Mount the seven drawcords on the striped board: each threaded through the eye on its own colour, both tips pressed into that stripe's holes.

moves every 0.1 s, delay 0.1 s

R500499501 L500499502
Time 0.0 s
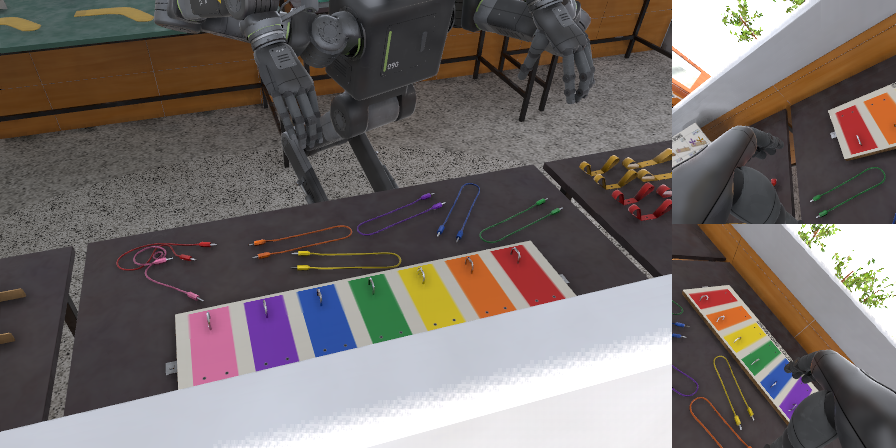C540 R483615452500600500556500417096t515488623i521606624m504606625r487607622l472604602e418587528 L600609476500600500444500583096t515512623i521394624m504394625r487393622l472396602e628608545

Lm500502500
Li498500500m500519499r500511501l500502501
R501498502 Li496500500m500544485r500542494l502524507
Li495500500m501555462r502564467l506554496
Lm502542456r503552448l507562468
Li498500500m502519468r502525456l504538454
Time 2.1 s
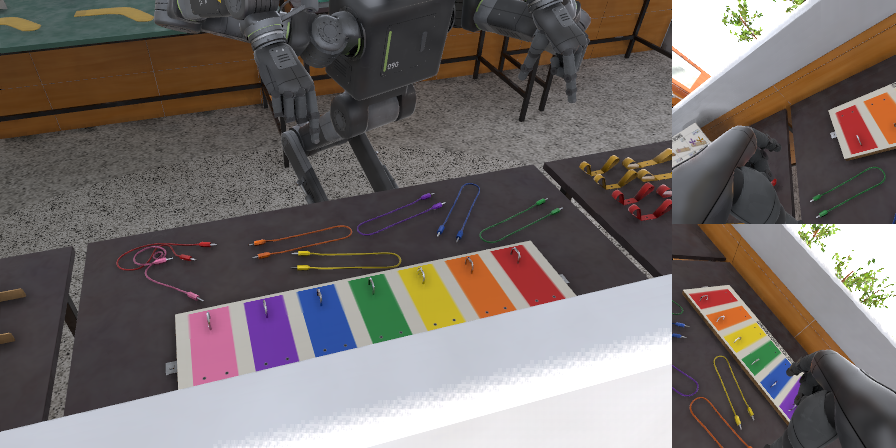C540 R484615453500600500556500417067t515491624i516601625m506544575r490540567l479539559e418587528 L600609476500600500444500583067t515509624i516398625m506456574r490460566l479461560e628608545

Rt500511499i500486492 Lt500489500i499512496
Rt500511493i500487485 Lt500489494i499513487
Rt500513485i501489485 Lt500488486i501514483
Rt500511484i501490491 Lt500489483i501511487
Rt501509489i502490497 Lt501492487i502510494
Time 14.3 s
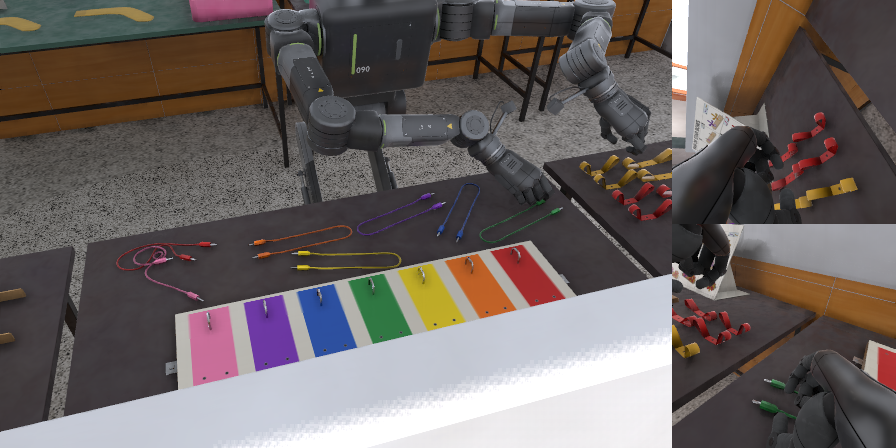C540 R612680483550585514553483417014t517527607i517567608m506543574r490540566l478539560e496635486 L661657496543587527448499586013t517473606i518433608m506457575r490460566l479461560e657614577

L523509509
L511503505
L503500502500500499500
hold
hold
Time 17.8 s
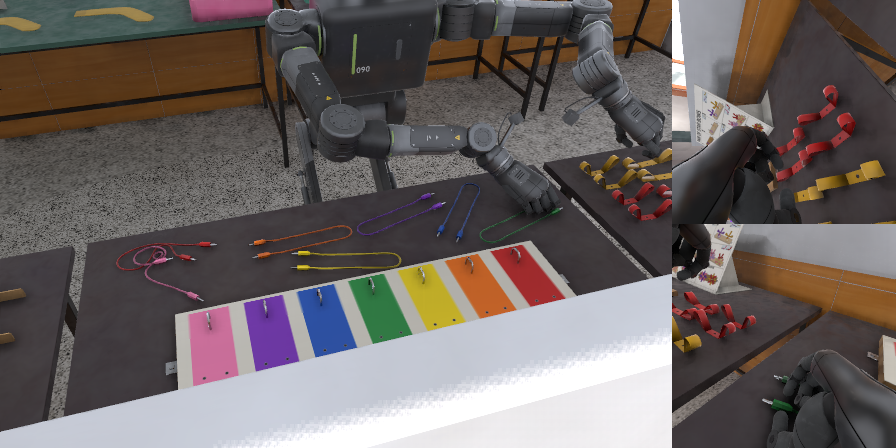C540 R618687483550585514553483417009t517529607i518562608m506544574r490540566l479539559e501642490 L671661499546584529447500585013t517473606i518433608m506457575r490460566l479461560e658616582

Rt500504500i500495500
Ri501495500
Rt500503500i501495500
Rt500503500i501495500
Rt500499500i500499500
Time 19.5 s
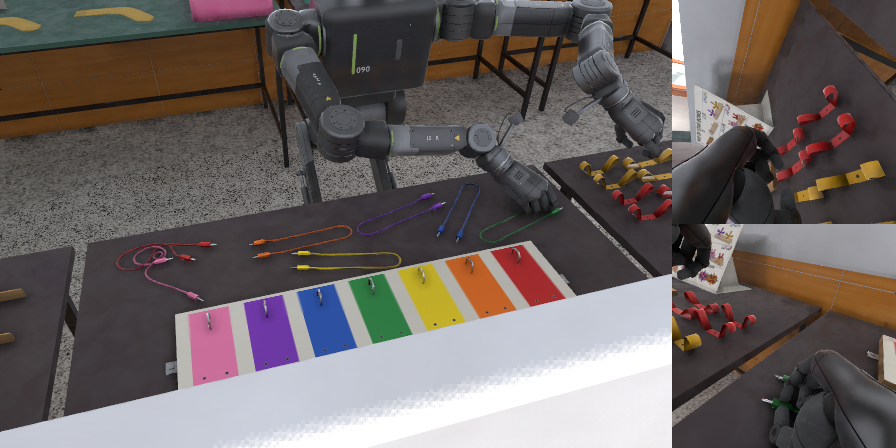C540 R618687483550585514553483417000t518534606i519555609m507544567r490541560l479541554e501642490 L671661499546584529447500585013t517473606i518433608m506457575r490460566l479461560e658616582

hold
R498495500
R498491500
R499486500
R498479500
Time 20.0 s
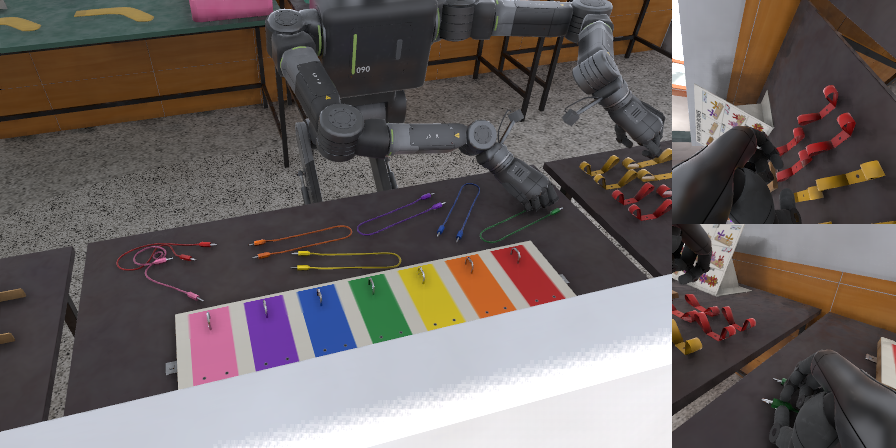C540 R618684483550585514553483417000t518534606i519555609m507544567r490541560l479541554e501641489 L671661499546584529447500585013t517473606i518433608m506457575r490460566l479461560e658616582

R497474499e499483494
R491470494499500501500e495478491
R484470487499500504500e490475490 L497499500
R476472481499500506500e484474489 L485501494
R471474477500499507500e480473489 L472504487
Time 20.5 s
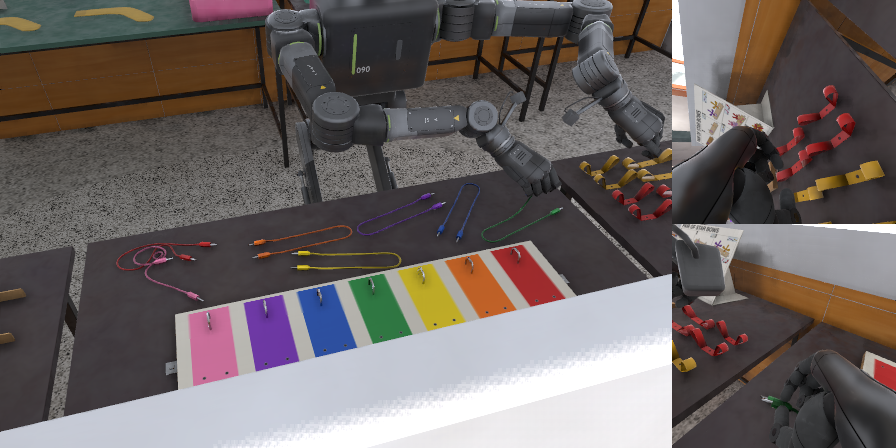C540 R612670478546588513553484417000t518534606i519555609m507544567r490541560l479541554e497630485 L669661499546584529447500585013t517473606i518433608m506457575r490460566l479461560e658616580

R468476475500499507500e479474489 L462507482
R468476474499499507500i501496497e480475491 L459507480
R469476475499499508500t500502499i500496497 L457508480
R470476475499499508500 L458507481
R469476475499500508500 L458508481e486502463
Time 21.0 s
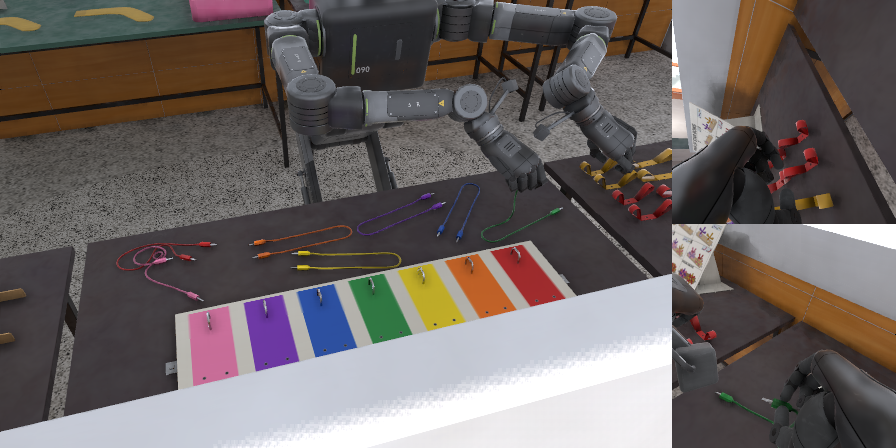C540 R598660466536593513556490418000t518534607i519555608m507544567r490541560l479541554e488620481 L651665489546584529447500585013t517473606i518433608m506457575r490460566l479461560e655617567

R468476475499500508500 L458507480
R468476475499499508500 L457506479499499500500
R469477475499499508500 L457508480
R469476475499499507500 L460511481
R470477476499500507500e488482500 L465514484e479507471
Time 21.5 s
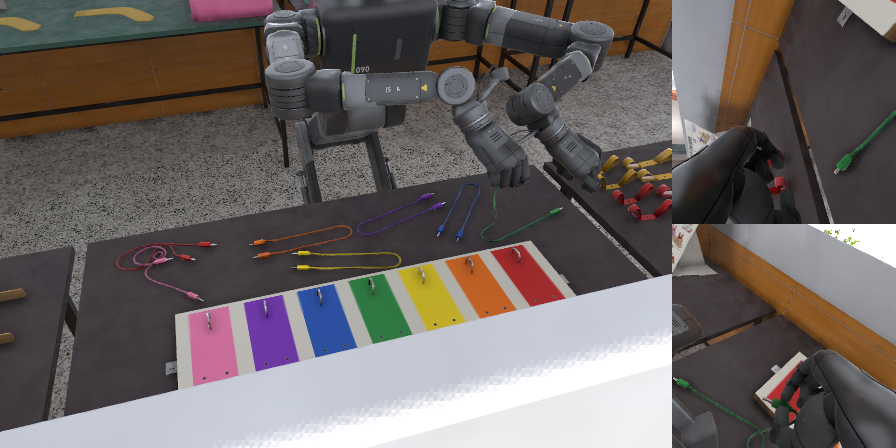C540 R582649453523597511558496419000t518534607i519555608m507544566r490541560l479541554e479611479 L631670479546584529446500584013t517473606i518433608m506457575r490460566l479461560e646619548

R474479479499500506500 L476520490
R480484484499500505500 L488523496
R488491492 L497517500
R495495498500500502500
hold
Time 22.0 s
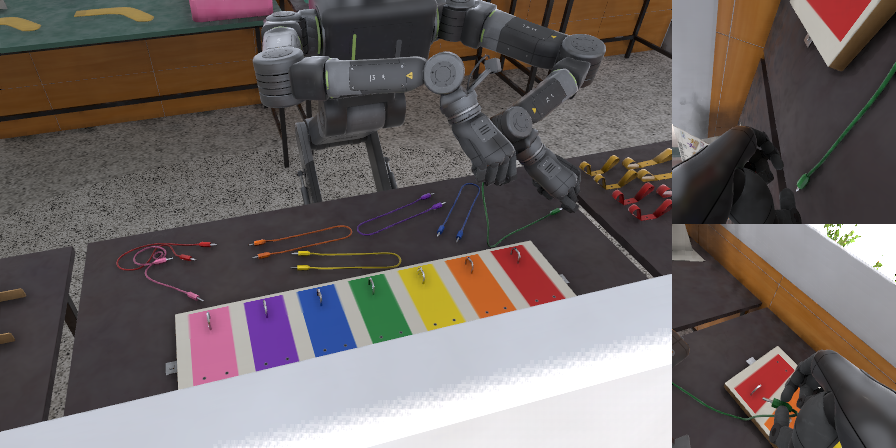C540 R572642444515598510558499419000t518534607i519555608m507544566r490541560l479541554e474605479 L623679474546584529446500584013t517473606i518433608m506457575r490460566l479461560e640624539

R499499501500500500500
hold
hold
hold
hold
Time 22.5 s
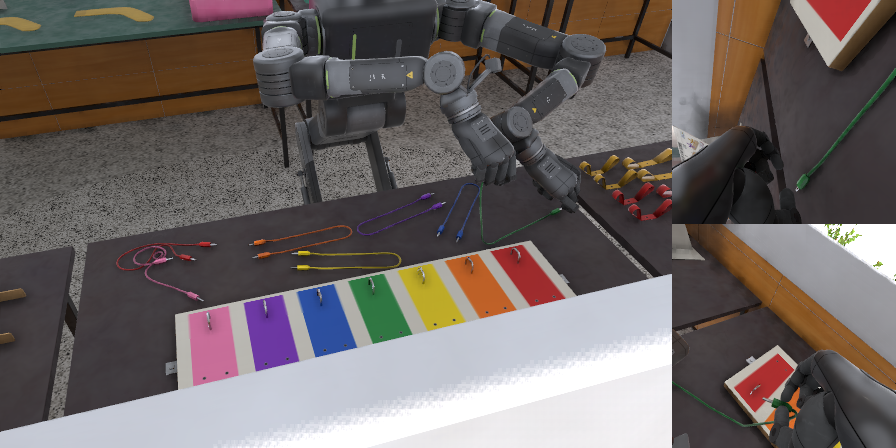C540 R572642444514598510558500419000t518534607i519555608m507544566r490541560l479541554e474605479 L623679475546584529446500584013t517473606i518433608m506457575r490460566l479461560e640624539

hold
hold
hold
hold
hold
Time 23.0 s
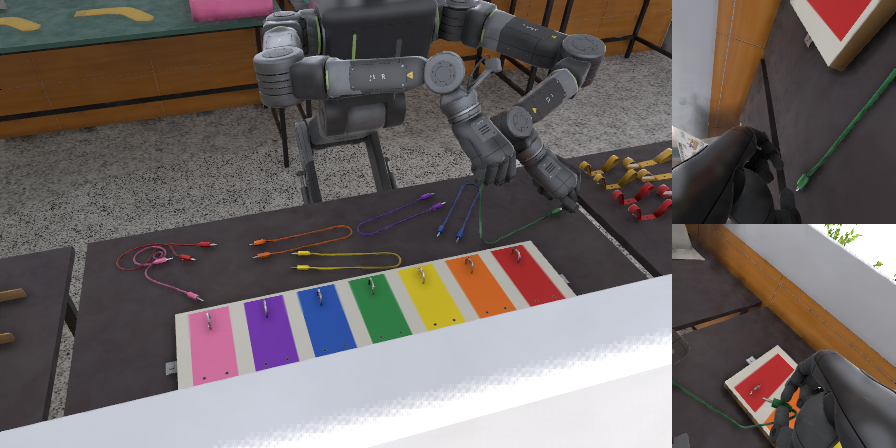C540 R572642444514598510558500419000t518534607i519555608m507544566r490541560l479541554e474605479 L623679475546584529446500584013t517473606i518433608m506457575r490460566l479461560e640624539

hold
hold
L499507500501501500500i500501500
L499515500t501499500i500502499
L499517500t501494498i501506497m500500498r500499498l500500498
L499513501t501499500i500501500m500500499r500499500l500500499
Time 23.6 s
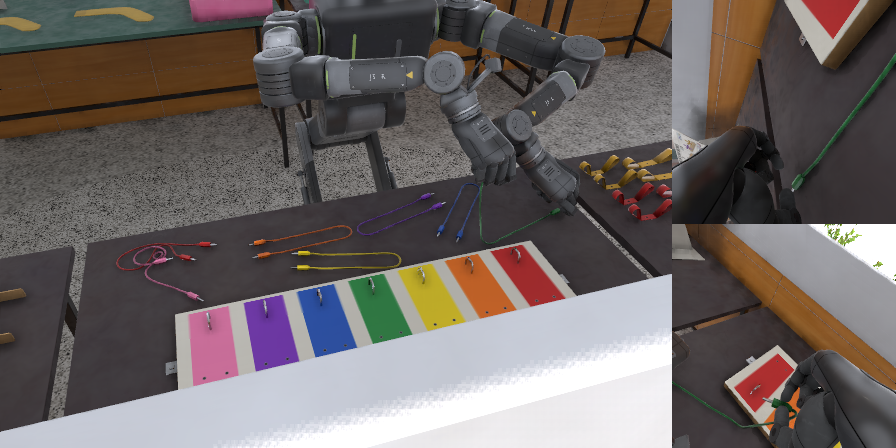C540 R572642444514598510558500419000t518534607i519555608m507544566r490541560l479541554e474605479 L623682474546584529447499585013t517473606i518434608m506457575r490460566l479461560e640626539

L499510501500501500500t501495499i501505499m500500498r500500499l500500499
L499509501t500501501i500499501m500500501r500500501l500500501
L499505501t500499500i500502500
L499502501t499502501i499498501r500500501
Li499497502
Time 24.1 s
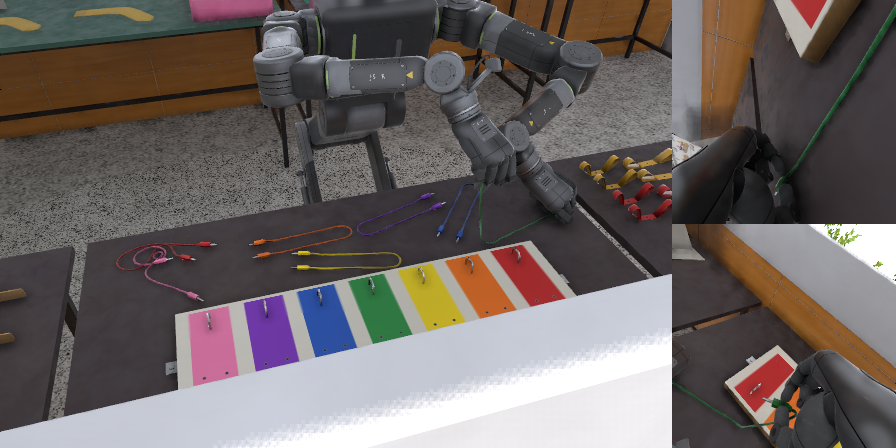C540 R572642444514598510558500419000t518534607i519555608m507544566r490541560l479541554e474605479 L623687474546584529447500585006t518468605i518438606m506457574r490460566l479461559e639628539

hold
Lt500503502i499497503
L499501501i499496503
L500499501
L500498501t501502502
Li499496502
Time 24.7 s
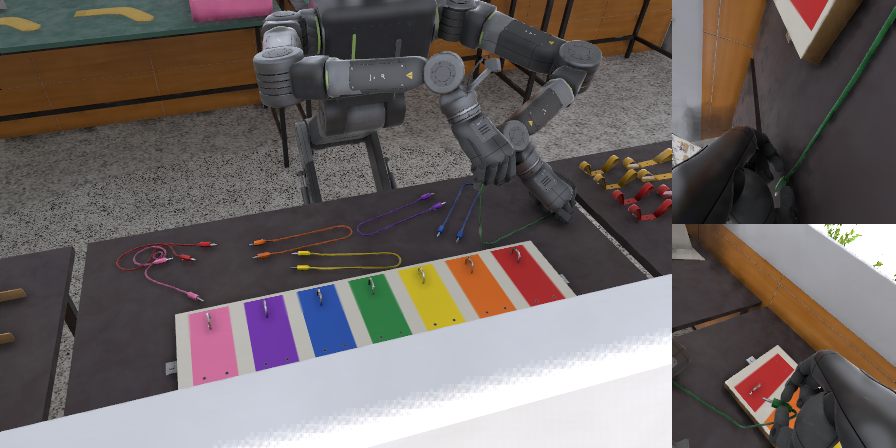C540 R572642444514598510558500419000t518534607i519555608m507544566r490541560l479541554e474605479 L623687474546584529447500585009t517471607i518436608m506457574r490460566l479461560e639628539

hold
Lt501501500
Lt500495499i500505500
Li501506499
Li501506499
Li501506500
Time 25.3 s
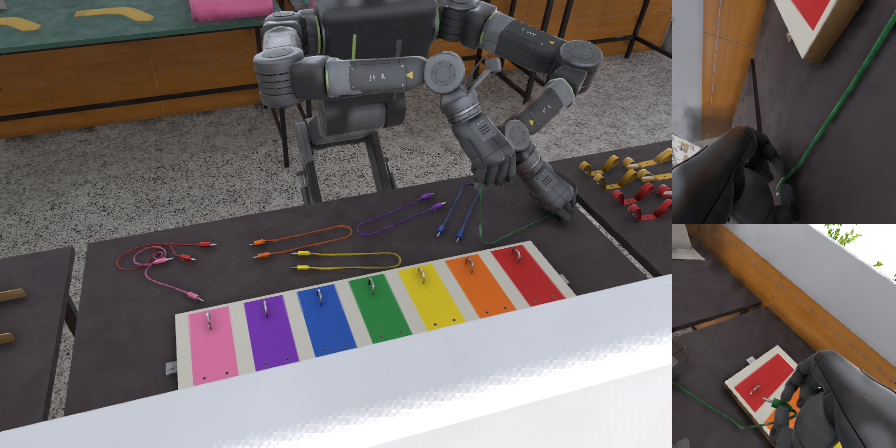C540 R572642444514598510558500419000t518534607i519555608m507544566r490541560l479541554e474605479 L623687474546584529447500585005t517467607i518438608m506457574r490460566l479461560e639628539

Li501505500
Lt500499500i500505500
Lt500498500i500505500
Lt500501500i500501500
Lt500499499i500502499m500500499r500500499l500500499
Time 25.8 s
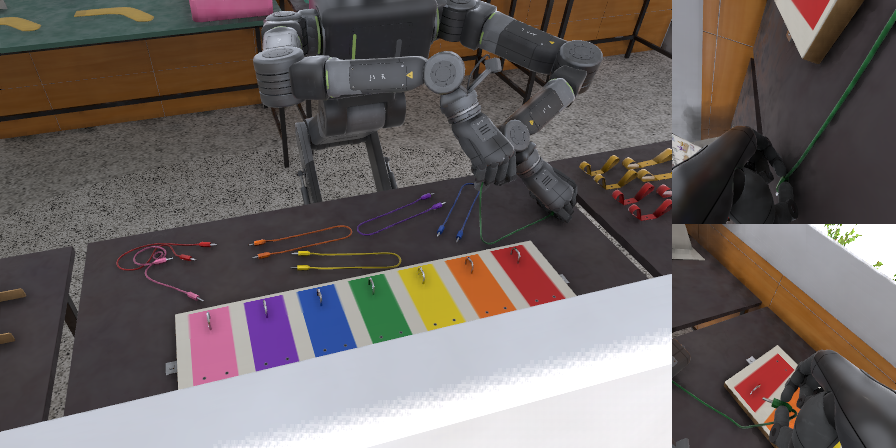C540 R572642444514598510558500419000t518534607i519555608m507544566r490541560l479541554e474605479 L623686474546584529447499585001t517466607i518444608m507457574r490460566l479461560e639628539

Lt501497498i501503498m500500497r500500497l500500498
Ll501500497
Lt501496498i501504498m500500497r500500497
Lt501495498i501505498m500500497r500500497l501499497
Lm500500497r500500497
Lt501494497i501506497m500500497r500500497l500500498
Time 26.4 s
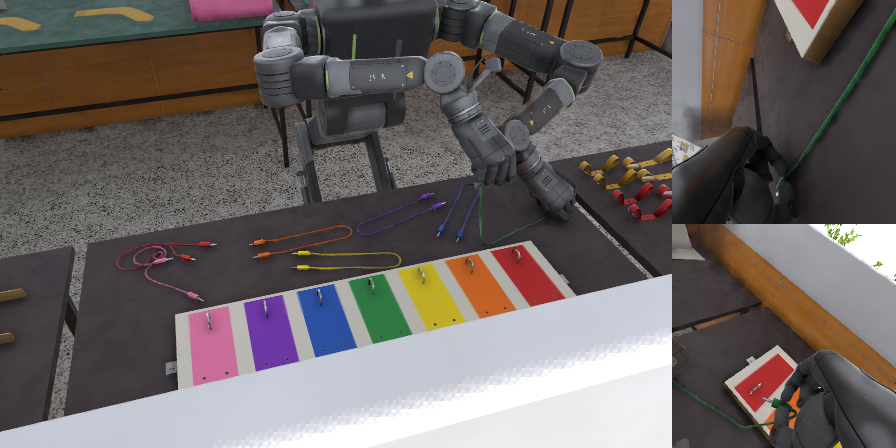C540 R572642444514598510558500419000t518534607i519555608m507544566r490541560l479541554e474605479 L623687474546584529447499585000t518466606i519444608m507456570r490460562l479460556e639628539

Lt501493497m500500497r500500497l500500498
hold
Lm500500497r500499498l500499498
R496501498497498503500 L499498501
R492504496494495506500 L499497501
R488506494492493509500 L499496501499500499500i501507497m500499498r500499498l500499499
R486507494491492510500 L499495500t500495498i500505498
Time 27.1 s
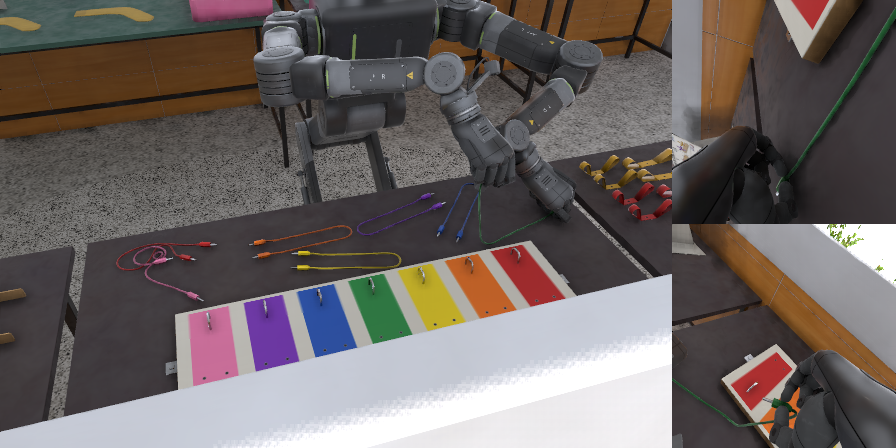C540 R571643443510599507561499421000t518534607i519555608m507544566r490541560l479541554e474604479 L623686474546584529447499585000t518466606i519444608m507456564r490459558l478459552e639628539

R485507493490491511500 L499491501t500497499i500503499m500499500r499498499
R485507493489491512500 L499486501t500497498m500500502r499499501l500500501e501491499
R486507493489491511500 L500478501m500500503r500500502
R487507494491492510500 L500471501l501501502
R489506495493494509500 L501462502
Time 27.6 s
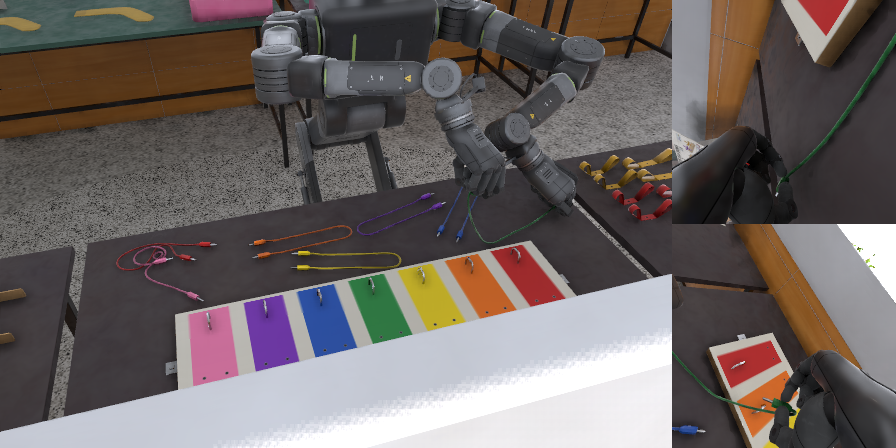C540 R563647438490599487573498432000t518534607i519555608m507544566r490541560l479541554e472603479 L623680475547584528447500585001t517466606i519444608m507456565r490458558l478459552e640624540

R492504497494495507500 L503455503
R495501499 L505450504e505476505
L505450505e504476505
L503456505e503480504
R499500501500500500500e501498500 L502467504e502486504
